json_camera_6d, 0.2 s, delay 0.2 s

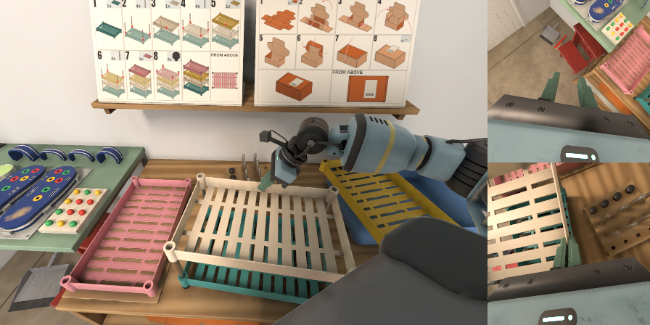R 55 66 592, -50 62 61, 14 -63 76, 3. L -568 263 148, -31 27 91, 85 -34 40, 35. Base. Head -27 40. Camera 630, 0 -77 -64
{"right": {"position": [0.055, 0.066, 0.592], "rotation": [-0.856, -0.467, -0.224, 0.144, -0.630, 0.763], "gripper": 0.003}, "left": {"position": [-0.568, 0.263, 0.148], "rotation": [-0.416, -0.900, 0.128, 0.853, -0.338, 0.397], "gripper": 0.035}, "base": [0.000, 0.000, 0.000], "head": [-0.471, 0.699]}

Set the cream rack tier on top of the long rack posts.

{"right": {"position": [0.055, 0.067, 0.591], "rotation": [-0.856, -0.466, -0.224, 0.143, -0.630, 0.763], "gripper": 0.024}, "left": {"position": [-0.569, 0.263, 0.147], "rotation": [-0.416, -0.900, 0.127, 0.853, -0.338, 0.397], "gripper": 0.035}, "base": [0.000, 0.000, 0.000], "head": [-0.469, 0.701]}
